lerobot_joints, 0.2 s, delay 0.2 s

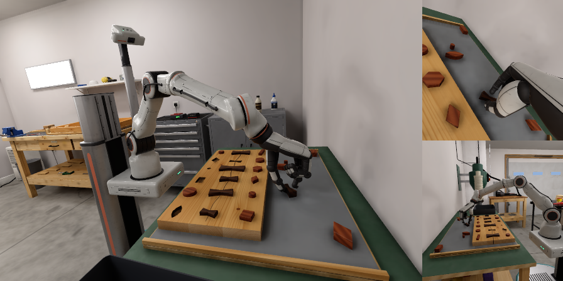R joints 29 38 72 25 63 -93, 748 -225 45, 4 3 -100, 89 45 5, 10, tips 22 44 177, 22 90 178, 9 62 106, -14 57 94, -30 55 85. Torso joints 394. Base. Camera 727 -876 369, -31 92 -25, 95 29 -10
{"j1.pos": 28.8, "j2.pos": 37.6, "j3.pos": 72.1, "j4.pos": 24.7, "j5.pos": 62.6, "j6.pos": -93.2, "grip.pos": 7, "thumb_x.pos": 21.5, "thumb_y.pos": 44.3, "thumb_z.pos": 176.6, "index_x.pos": 21.8, "index_y.pos": 89.6, "index_z.pos": 177.9, "middle_x.pos": 9.1, "middle_y.pos": 61.7, "middle_z.pos": 105.6, "ring_x.pos": -13.9, "ring_y.pos": 57.1, "ring_z.pos": 94.3, "little_x.pos": -30.5, "little_y.pos": 55.2, "little_z.pos": 85.0, "t1.pos": 394.4, "forward.pos": 0.0, "left.pos": 0.0, "turn_left.pos": 0.0}

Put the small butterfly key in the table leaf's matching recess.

{"j1.pos": 28.7, "j2.pos": 37.7, "j3.pos": 72.6, "j4.pos": 25.3, "j5.pos": 61.9, "j6.pos": -93.6, "grip.pos": 0, "thumb_x.pos": 21.6, "thumb_y.pos": 52.7, "thumb_z.pos": 174.6, "index_x.pos": 22.8, "index_y.pos": 81.3, "index_z.pos": 176.0, "middle_x.pos": 9.1, "middle_y.pos": 61.7, "middle_z.pos": 101.7, "ring_x.pos": -13.9, "ring_y.pos": 57.1, "ring_z.pos": 90.3, "little_x.pos": -29.5, "little_y.pos": 56.2, "little_z.pos": 82.0, "t1.pos": 394.5, "forward.pos": 0.0, "left.pos": 0.0, "turn_left.pos": 0.0}
